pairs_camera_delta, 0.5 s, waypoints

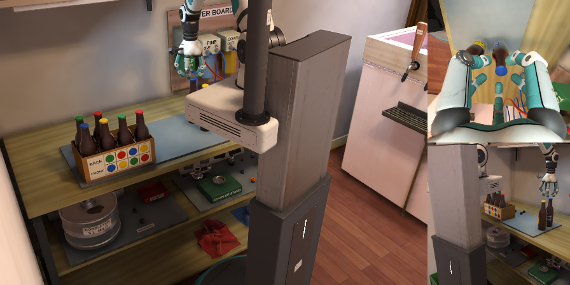R -97 -298 1696, -1 86 51, 23 -50 84, 52, tips 0 -34 146, 32 -11 146, 20 28 146, -20 28 147, -32 -10 146. Base. Camera 888, 1 -85 -52

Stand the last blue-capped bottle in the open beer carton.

position x=+8 y=-1 z=+14 rotation rx=+0.4 ry=+0.1 rz=-0.1 grip=+1 thumb thumb_x=+0 thumb_y=+1 thumb_z=+0 index index_x=+0 index_y=+0 index_z=+0 middle middle_x=+0 middle_y=+0 middle_z=+0 ring ring_x=+0 ring_y=+0 ring_z=+0 little little_x=+0 little_y=+0 little_z=+0 | base forward=+0 left=+0 turn_left=+0.0
